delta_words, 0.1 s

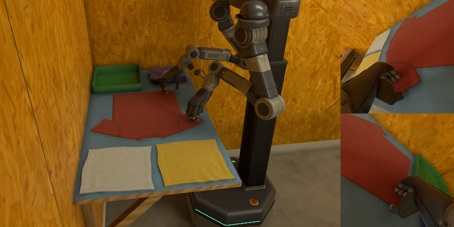R -1 745 1531, 0 100 0, -99 0 -15, 35, tips 15 22 124, 21 72 125, 4 71 125, -12 72 122, -28 74 109. L 113 746 1264, 0 100 0, 77 0 64, 35, tips 15 -22 124, 21 -72 125, 4 -72 125, -12 -72 122, -28 -74 109. Base. Camera 1564, 0 50 87, 100 1 0

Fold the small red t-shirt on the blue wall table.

R right 0t500500500i500500500m500500500r500501500l500500500 L right 1 up 1 tipaway 0 open 1t500500500i500500500m500499500r500500500l500500500 B500500500
